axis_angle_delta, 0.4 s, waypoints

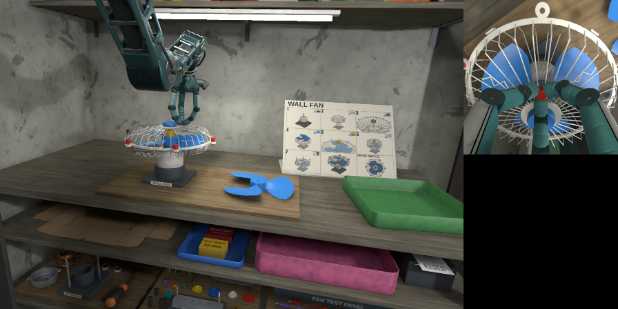R 406 404 203, -7 -1 -100, -24 -97 3, 8, tips 0 -12 152, 11 6 152, -11 7 152. Base. Camera 15 -513 370, 52 81 -27, 85 -53 5

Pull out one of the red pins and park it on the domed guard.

position: 0.1 0.0 0.0; rotation: -0.46 0.86 -0.24 0.1; gripper: 0.8; thumb: 0.0 -0.1 0.0; index: 0.1 0.0 0.0; middle: -0.1 0.0 0.0
base: 0.0 0.0 0.0
